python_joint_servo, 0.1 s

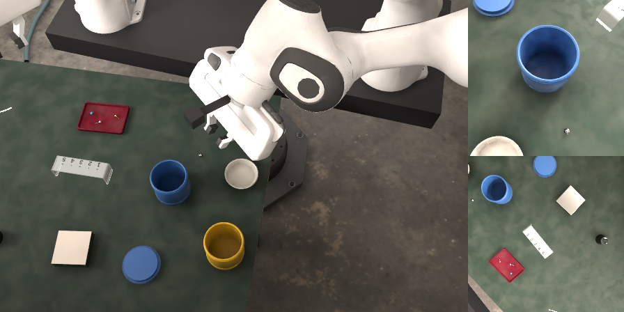R joints -54 -32 57 120 35 75 115, 541 -206 372, 11 12 -99, 83 -55 2, 80. L joints 120 -60 -95 149 -111 42 -110, 431 61 108, 40 -37 -84, -61 -79 6, 22. Camera 834 228 841, -44 -15 -88, -27 96 -3
right.servo_j([-0.944, -0.566, 1.002, 2.098, 0.617, 1.301, 2.009])
right.gripper.move(0.080)
left.servo_j([2.103, -1.040, -1.655, 2.608, -1.934, 0.724, -1.912])
left.gripper.move(0.022)

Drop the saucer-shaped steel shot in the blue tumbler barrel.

right.servo_j([-0.944, -0.565, 1.002, 2.098, 0.617, 1.301, 2.009])
left.servo_j([2.259, -1.080, -1.778, 2.549, -2.121, 0.742, -1.845])
